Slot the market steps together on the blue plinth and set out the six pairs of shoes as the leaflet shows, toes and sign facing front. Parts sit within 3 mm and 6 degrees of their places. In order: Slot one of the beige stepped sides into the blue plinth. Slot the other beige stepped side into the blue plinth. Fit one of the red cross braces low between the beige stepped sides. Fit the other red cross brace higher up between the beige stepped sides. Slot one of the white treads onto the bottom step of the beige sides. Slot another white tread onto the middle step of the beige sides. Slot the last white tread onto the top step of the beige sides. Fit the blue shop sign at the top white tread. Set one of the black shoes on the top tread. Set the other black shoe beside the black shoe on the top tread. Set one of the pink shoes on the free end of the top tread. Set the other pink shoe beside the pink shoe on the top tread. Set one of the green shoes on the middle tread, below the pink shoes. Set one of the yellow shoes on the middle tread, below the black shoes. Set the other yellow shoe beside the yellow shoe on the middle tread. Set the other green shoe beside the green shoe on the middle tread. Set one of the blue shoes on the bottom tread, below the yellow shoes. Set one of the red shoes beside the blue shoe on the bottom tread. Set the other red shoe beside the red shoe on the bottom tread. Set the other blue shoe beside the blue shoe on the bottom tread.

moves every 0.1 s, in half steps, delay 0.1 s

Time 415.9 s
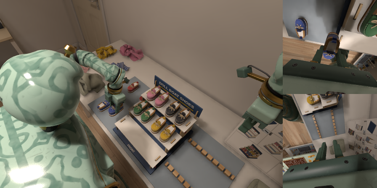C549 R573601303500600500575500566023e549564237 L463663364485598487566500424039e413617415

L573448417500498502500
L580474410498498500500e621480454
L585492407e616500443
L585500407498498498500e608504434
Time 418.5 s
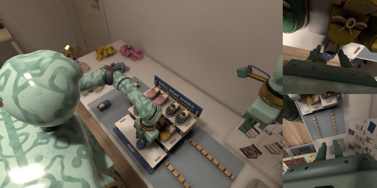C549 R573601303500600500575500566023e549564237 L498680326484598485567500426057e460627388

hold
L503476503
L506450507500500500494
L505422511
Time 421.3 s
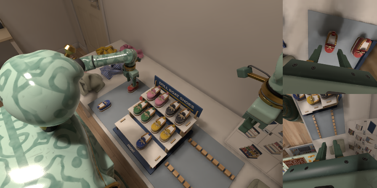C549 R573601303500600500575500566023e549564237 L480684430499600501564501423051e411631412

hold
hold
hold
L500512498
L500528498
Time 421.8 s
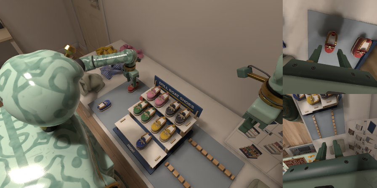C549 R573601303500600500575500566023e549564237 L480685430499600501563501423051e411631412

L500536500
L500536500
L498534500
L498526500
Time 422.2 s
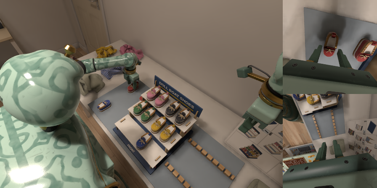C549 R573601303500600500575500566023e549564237 L480692430499600501563501423051e411634411

L500514498
hold
hold
L500498500500500500494
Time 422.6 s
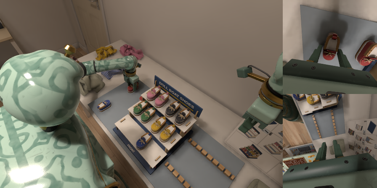C549 R573601303500600500575500566023e549564237 L480695430499600501563502423051e411636410

hold
hold
L498500498500500500494
hold
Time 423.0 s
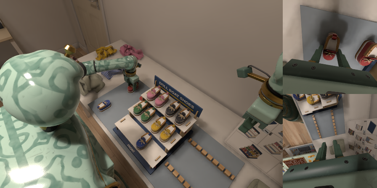C549 R573601303500600500575500566023e549564237 L480695430499600501563502423045e412636410

L500500498500500500494
hold
L500498500
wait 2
L500478498
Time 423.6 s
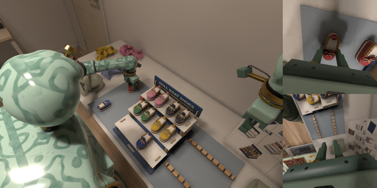C549 R573601303500600500575500566023e549564237 L480695430498600501563502423039e411636410

L500452498
L499422494
L498402484
L500392465500500500500
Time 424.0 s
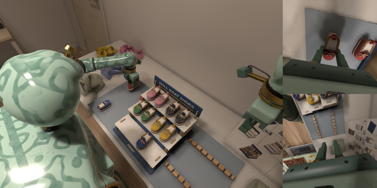C549 R573601303500600500575500566023e549564237 L480686429499600501563501423039e411632412

L500394447
L501410424
L503430407
L506450392498498502500
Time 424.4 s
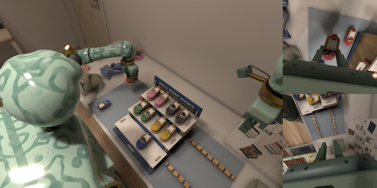C549 R573601303500600500575500566023e549564237 L480665419500600502564501423039e410620415

L506466384
L507476379498498500500e536480498
L507482379e546484494
L507484379496498501500e554480492
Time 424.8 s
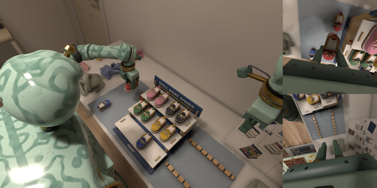C549 R573601303500600500575500566023e549564238 L482657395499600501565502424039e415614416

L507484377e563476488
L507484377498498500500e572474482
L507484379e580472473
L507486379e585472466
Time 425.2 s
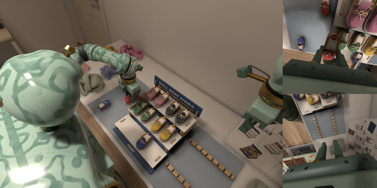C549 R573601303500600500575500566023e549564238 L484653370499600500566501424039e428609413

L506490382498498500500e587476458
L506512394
L505536413
L502554448
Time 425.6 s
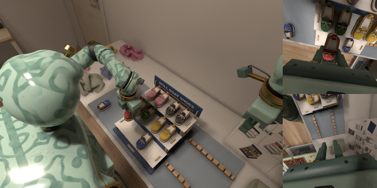C549 R573601303500600500575500566023e549564238 L486652346499600500566501425039e446604405

L502560481
L500564498e495562497
L498562500e491564498
L500560500
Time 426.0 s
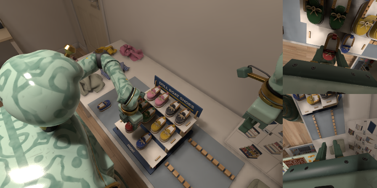C549 R573601303500600500575500566023e549564237 L486665340499600499566500425039e450614401

L500558500
L500552500
L500540498
L500520498
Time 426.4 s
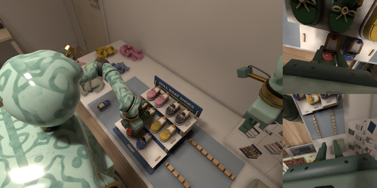C549 R573601303500600500575500566023e549564237 L486677340499600499566500425039e448624400

hold
hold
hold
hold
L498502500500500500518
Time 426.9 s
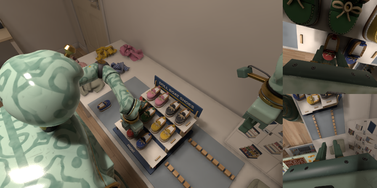C549 R573601303500600500575500566023e549564237 L486680339499600499566500425039e448626400

hold
hold
L500498498
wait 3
L500476500
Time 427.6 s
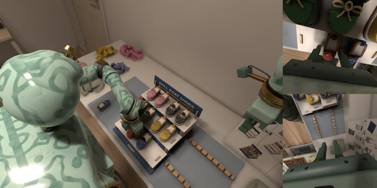C549 R573601303500600500575500566023e549564237 L486680339499600499566500425057e448627400

L500452500500500500494e507466505
L501426504e508446508
L502412516e501432514
L508418552498500498500
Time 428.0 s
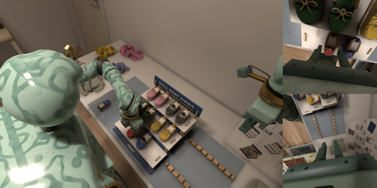C549 R573601303500600500575500566023e549564237 L486671340499600499566500425051e449620401

L516436587
L519454609498500498500
L520466614497498497500e437496531
L520470614497498497500e442504526
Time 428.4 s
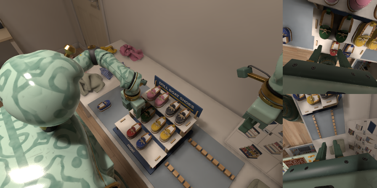C549 R573601303500600500575500566023e549564237 L489657356500600498566498425051e439610408

L520472614497500497500e453502519
L523474618e464500512
L523480618499500496500
L523496618499500496500
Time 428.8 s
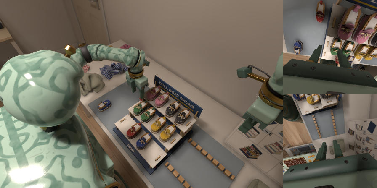C549 R573601303500600500575500566023e549564237 L494651381502600495567495426051e429611413

L520520612499500496500
L517556593
L513584567502498498500
L510592533e497568488
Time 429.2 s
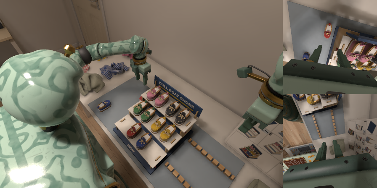C549 R573601303500600500575500566023e549564237 L498655404504600493566492426051e426615413

L506590509e499566486
L505588495
L505580493
L503564493
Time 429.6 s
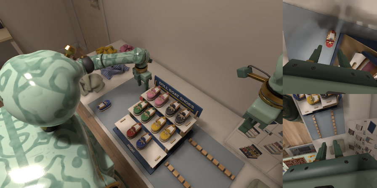C549 R573601303500600500575500566023e549564237 L499674408505600494567492426051e426628410

L503546495
L502524498
hold
hold
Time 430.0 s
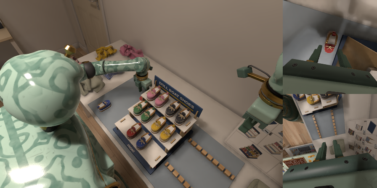C549 R573601303500600500575500566023e549564237 L500685407505600494567492426051e426634408

hold
hold
L502512498
L502526498500502498500
L502536498
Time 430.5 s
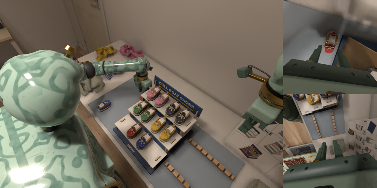C549 R573601303500600500575500566023e549564237 L500686407505600494567492426051e426635408

L502536498
L502532498
L502524498
L500512498
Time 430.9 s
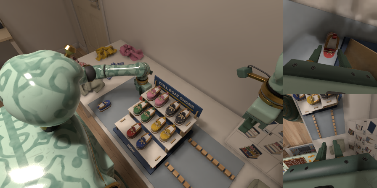C549 R573601303500600500575500566023e549564237 L500693407505600494566492425051e426639406

hold
hold
L500500500500500500494
hold
